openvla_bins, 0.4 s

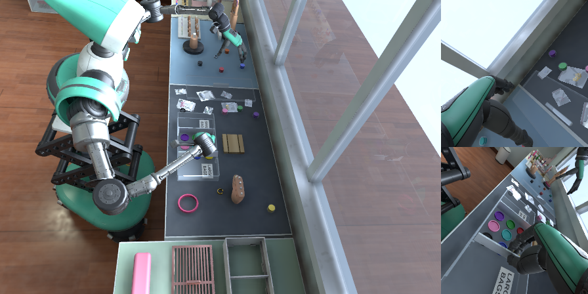R -84 22 1248, -8 59 81, -2 -81 59, 0, tips 15 40 124, 24 53 126, 7 54 125, -10 42 56, -22 42 51. L 50 -434 1506, -14 61 78, -96 -28 4, 96, tips 15 12 123, 21 -106 124, 4 -106 125, -13 -107 122, -28 -104 102. Base. Camera 1827, 14 -61 -78

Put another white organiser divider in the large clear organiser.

127 129 130 128 128 128 0 129 128 128 128 128 128 128 127 127 128 128 128 128 128 128 128 128 128 128 128 128 255 128 128 128 128 128 128 128 128 128 128 128 128 128 128 128 128 128 128
